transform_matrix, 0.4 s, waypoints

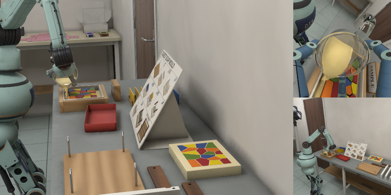R 239 -166 140, 6 88 -47, 100 -3 6, 103, tips 0 -60 147, 51 30 147, -52 30 146. Base. Camera 129 -2298 586, 21 94 -26, 97 -23 -3
matrix: -0.038 0.998 0.060 0.239 0.470 -0.035 0.882 -0.166 0.882 0.061 -0.468 0.140; gripper: 0.103; thumb: 0.000 -0.060 0.147; index: 0.051 0.030 0.147; middle: -0.052 0.030 0.146
base: 0.000 0.000 0.000

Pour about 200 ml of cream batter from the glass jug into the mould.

matrix: -0.043 0.997 0.062 0.243 0.447 -0.037 0.894 -0.106 0.894 0.066 -0.444 0.141; gripper: 0.088; thumb: 0.000 -0.035 0.145; index: 0.016 0.010 0.140; middle: -0.014 0.013 0.140
